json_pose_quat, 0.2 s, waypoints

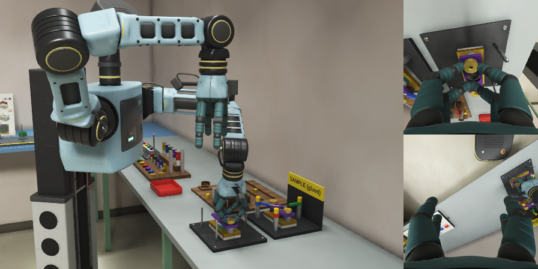R 389 -272 381, 0 0 -100, 0 100 0, 112, tips 19 -66 131, 19 66 131, -19 66 131, -19 -66 131. L 402 29 74, -8 19 -98, -92 -40 0, 18, tips 18 17 129, 19 -17 130, -19 -5 126, -19 4 126. Base. Camera 509 -1156 566, -16 97 -20, 99 16 1
{"right": {"position": [0.389, -0.272, 0.381], "rotation": [0.001, 0.000, -1.000, -0.001], "gripper": 0.112, "thumb": [0.019, -0.066, 0.131], "index": [0.019, 0.066, 0.131], "middle": [-0.019, 0.066, 0.131], "ring": [-0.019, -0.066, 0.131]}, "left": {"position": [0.402, 0.029, 0.074], "rotation": [0.058, -0.833, 0.543, 0.085], "gripper": 0.018, "thumb": [0.018, 0.017, 0.129], "index": [0.019, -0.017, 0.130], "middle": [-0.019, -0.005, 0.126], "ring": [-0.019, 0.004, 0.126]}, "base": [0.000, 0.000, 0.000]}

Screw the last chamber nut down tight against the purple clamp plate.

{"left": {"position": [0.419, 0.027, 0.075], "rotation": [0.095, -0.441, 0.891, 0.046], "gripper": 0.003, "thumb": [0.019, -0.017, 0.108], "index": [0.019, 0.032, 0.089], "middle": [-0.019, 0.029, 0.096], "ring": [-0.019, -0.030, 0.095]}}
